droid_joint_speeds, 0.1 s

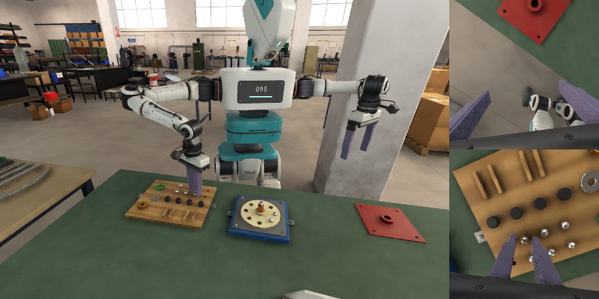R joints 90 70 -106 124 81 -76 103, 358 -297 23, 0 0 -100, -74 -67 0, 28. L joints 99 76 -87 122 -82 99 -109, 361 340 167, 0 0 -100, 43 -91 -1, 128. Torso joints 370. Base. Camera 1061 -263 539, -90 10 -43, 11 99 1

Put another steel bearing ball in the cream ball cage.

[-0.03, -0.01, -0.01, -0.01, -0.02, 0.01, 0.08, 0.78, 0.00, 0.00, 0.00, 0.00, 0.00, 0.00, 0.00, 0.00, 0.000, 0.000, 0.000, 0.00]
